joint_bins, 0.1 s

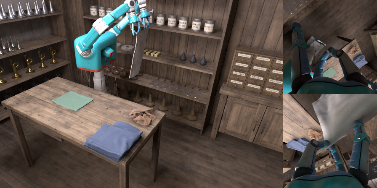R joints 130 46 -75 71 111 -106 57, 459 -121 1368, 31 0 -95, 95 0 31, 0, tips 0 -10 121, 76 0 122, 0 3 124, -75 0 122. L joints 132 47 -79 71 -66 105 56, 460 131 1370, 31 1 -95, 95 2 31, 1, tips 0 3 125, 85 0 118, 0 -11 124, -75 0 121. Torso joints 469. Base. Camera 1059 -1697 1774, -28 82 -50, 94 34 3

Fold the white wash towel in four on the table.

128 127 128 127 128 128 128 0 128 128 128 128 128 128 128 128 128 128 128 128 128 129 128 128 128 128 128 1 128 128 128 128 128 128 128 128 128 128 128 128 128 148 128 128
